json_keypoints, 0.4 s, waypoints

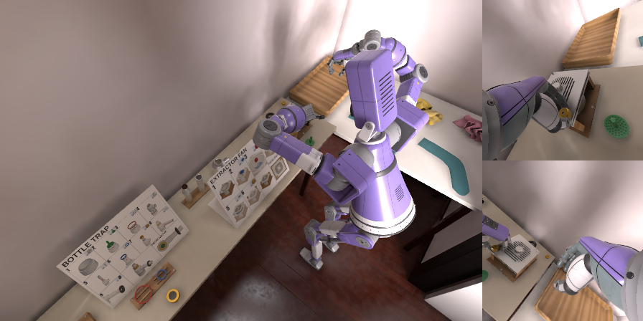R 445 -300 1186, 0 0 -100, 96 30 0, 27, tips 15 26 124, 24 68 125, 6 67 125, -10 40 66. L 447 -64 971, 0 1 -100, -81 59 0, 17, tips 16 -30 124, 23 -62 125, 6 -62 124, -10 -43 56. Base. Camera -111 815 2097, 43 -37 -82, -67 -74 -2
{"right": {"points": [444.4, -300.3, 1305.9, 422.2, -307.1, 1185.9, 467.0, -293.1, 1186.0], "thumb": [14.7, 25.6, 124.0], "index": [24.2, 67.8, 125.4], "middle": [5.6, 67.4, 124.7], "ring": [-9.7, 40.0, 66.1]}, "left": {"points": [446.9, -64.8, 1091.0, 432.3, -52.7, 971.1, 462.4, -74.8, 971.0], "thumb": [15.9, -29.5, 123.9], "index": [23.5, -61.8, 125.1], "middle": [5.5, -61.9, 124.5], "ring": [-10.0, -42.5, 55.9]}, "base": [0.0, 0.0, 0.000]}

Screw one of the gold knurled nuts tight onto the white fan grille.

{"right": {"points": [444.6, -300.4, 1303.8, 421.9, -307.3, 1183.8, 466.8, -293.4, 1183.7], "thumb": [14.8, 25.4, 123.9], "ring": [-9.8, 39.8, 65.8]}, "left": {"points": [447.3, -64.4, 1090.5, 443.9, -54.0, 970.5, 451.6, -75.3, 970.6], "thumb": [14.9, -41.4, 120.9], "index": [22.5, -55.6, 123.2], "middle": [5.6, -57.0, 122.5], "ring": [-9.9, -42.0, 56.0]}, "base": [-0.1, 0.1, 0.000]}
